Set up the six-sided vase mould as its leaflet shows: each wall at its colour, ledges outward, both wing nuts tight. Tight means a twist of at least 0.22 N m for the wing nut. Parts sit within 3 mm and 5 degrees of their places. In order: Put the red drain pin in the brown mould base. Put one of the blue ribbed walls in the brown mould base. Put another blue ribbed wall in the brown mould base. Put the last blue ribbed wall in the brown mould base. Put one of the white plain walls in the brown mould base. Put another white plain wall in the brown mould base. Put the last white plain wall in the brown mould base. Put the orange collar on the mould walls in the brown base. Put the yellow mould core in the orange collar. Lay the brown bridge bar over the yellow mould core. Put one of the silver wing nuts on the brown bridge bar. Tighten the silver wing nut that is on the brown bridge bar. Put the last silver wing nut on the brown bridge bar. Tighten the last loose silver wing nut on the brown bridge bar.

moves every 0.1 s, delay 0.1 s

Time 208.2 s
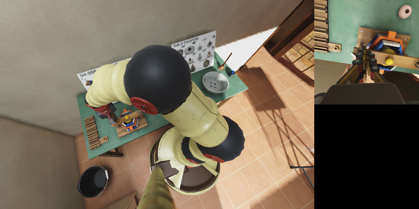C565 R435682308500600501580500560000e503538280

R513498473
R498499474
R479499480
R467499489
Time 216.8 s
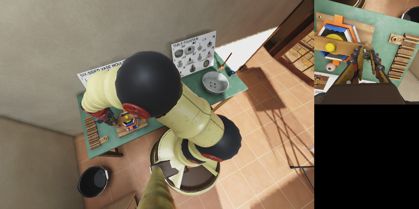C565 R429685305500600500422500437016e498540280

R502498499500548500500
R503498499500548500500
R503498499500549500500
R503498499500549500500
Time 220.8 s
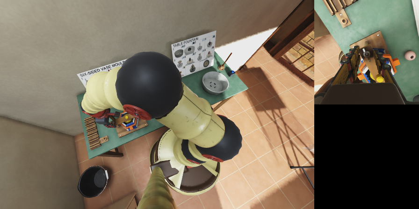C565 R429685305500600501498499600037e498540280

R502487498499502500500
R503476498
R503463499499501500500
R502455499
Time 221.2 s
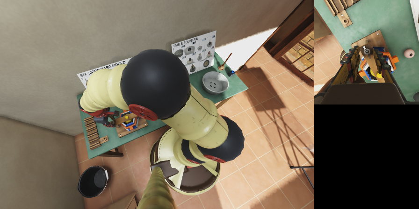C565 R430677305500600500500500600037e503537278

R501452499
R501456499
R501465499
R500476499
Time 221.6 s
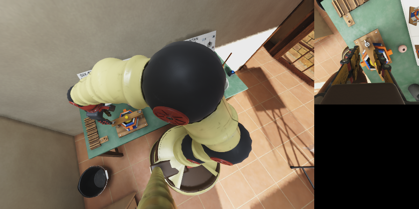C565 R430660305499600500500500600037e511532275

R501488499
R501495500
hold
hold
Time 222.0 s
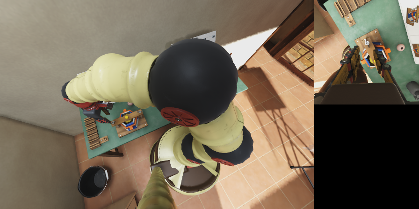C565 R430658305500600500500500600037e513531275

hold
hold
hold
hold
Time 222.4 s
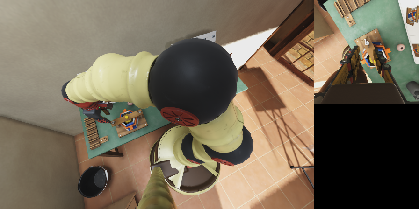C565 R430658305500600500500500600037e513531275

hold
hold
hold
hold
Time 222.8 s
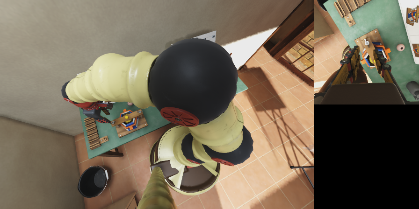C565 R430658305500600500500500600037e513531275

done
